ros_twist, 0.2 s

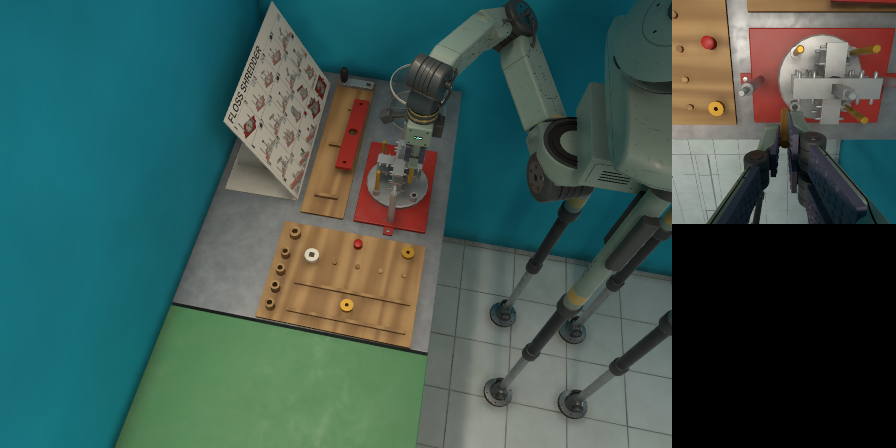R 537 3 1000, 1 0 -100, 0 -100 0, 7. Base. Camera 534 832 2009, 11 -52 -84, -98 -21 0

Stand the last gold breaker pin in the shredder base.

twist: {linear: {x: -0.053, y: -0.067, z: -0.164}, angular: {x: 0.00, y: 0.00, z: 0.00}}
gripper: {position: 0.000}
cmd_vel: {linear: {x: 0.000, y: 0.000}, angular: {z: 0.00}}
